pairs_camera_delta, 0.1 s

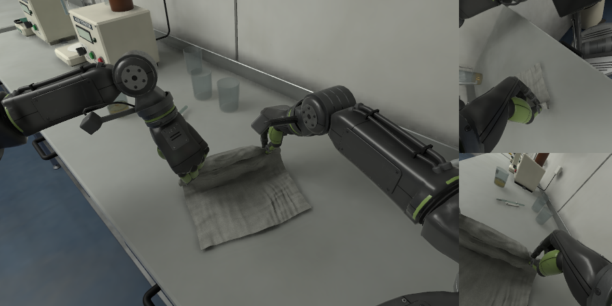R 84 -14 655, -10 65 76, -32 -74 59, 0, tips 16 40 124, 17 53 124, 7 45 62, -10 44 56, -22 42 51. L -93 46 596, 0 48 88, -63 -68 38, 0, tips 15 -42 122, 16 -55 124, 7 -45 63, -10 -43 56, -22 -42 51. Camera 489, -4 -76 -65

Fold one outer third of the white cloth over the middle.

R: position x=+6 y=+12 z=+1 rotation rx=+2.0 ry=-5.1 rz=-7.2 thumb thumb_x=+5 thumb_y=+39 thumb_z=-24 index index_x=+8 index_y=-37 index_z=-24 middle middle_x=+0 middle_y=+0 middle_z=+0 ring ring_x=+0 ring_y=+0 ring_z=-1 little little_x=+0 little_y=+0 little_z=+0 | L: position x=+4 y=+14 z=-3 rotation rx=+3.7 ry=+2.8 rz=+4.2 thumb thumb_x=+6 thumb_y=-36 thumb_z=-22 index index_x=+8 index_y=+36 index_z=-23 middle middle_x=+0 middle_y=+0 middle_z=+0 ring ring_x=+0 ring_y=+0 ring_z=+0 little little_x=+0 little_y=+0 little_z=+0
